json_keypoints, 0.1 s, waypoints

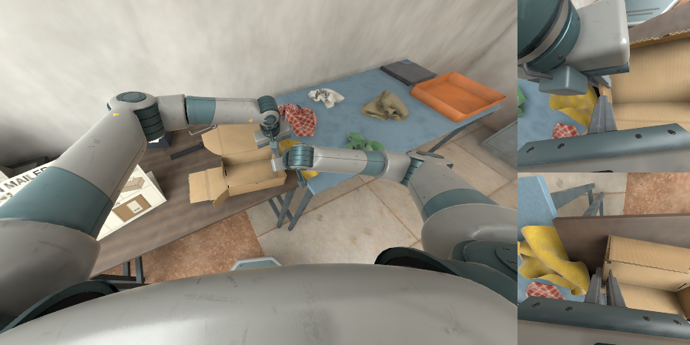R 560 -141 43, 50 10 -86, -17 99 2, 11. L 590 -131 89, 11 -22 -97, -14 96 -23, 0. Base. Head -6 57. Camera 118 -6 679, 55 -5 -84, -10 -100 0
{"right": {"points": [500.0, -152.6, 146.4, 562.9, -155.8, 43.0, 557.6, -125.2, 43.5]}, "left": {"points": [576.1, -105.1, 205.6, 588.5, -121.6, 87.0, 591.3, -140.8, 91.6]}, "base": [0.0, 0.0, 0.000], "head": [-0.098, 0.991]}

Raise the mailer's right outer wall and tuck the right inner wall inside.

{"right": {"points": [501.7, -150.7, 144.4, 564.7, -154.6, 41.4, 559.9, -126.2, 41.4]}, "left": {"points": [575.6, -105.5, 178.2, 588.4, -118.5, 59.2, 591.3, -137.9, 63.3]}, "base": [-0.1, 0.2, 0.000], "head": [-0.112, 0.986]}
